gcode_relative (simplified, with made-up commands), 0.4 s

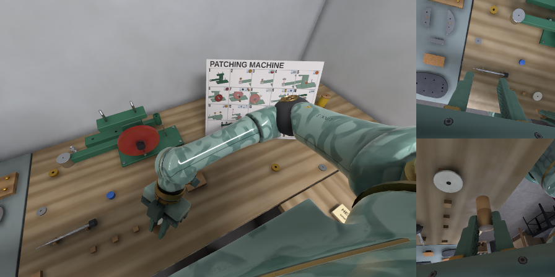R 270 41 83, -27 48 -84, -86 -51 -1, 21. L 432 339 322, 21 0 -98, 0 -100 0, 36. Base. Head -26 52. Camera 121 -33 602, 55 -27 -79, -44 -90 0

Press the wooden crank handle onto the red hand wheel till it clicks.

T1 G91 G1 X48.2 Y23.9 Z35.8 A-0.1 B0.2 C-0.4 S0.0
